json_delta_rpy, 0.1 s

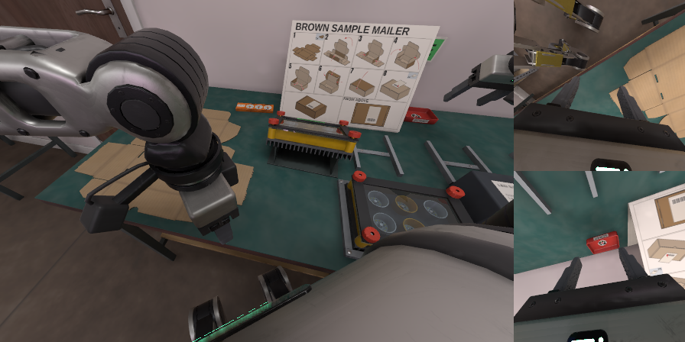R 310 -736 142, 42 -35 -84, 64 77 0, 68. L 254 -14 108, 0 0 -100, 98 17 0, 70. Base. Head -23 50. Camera 111 -30 373, 59 -25 -77, -39 -92 0

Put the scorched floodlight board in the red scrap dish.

{"right": {"position": {"x": -2.4, "y": 1.5, "z": 1.9}, "rotation": {"roll": 0.2, "pitch": 0.5, "yaw": 0.0}}}
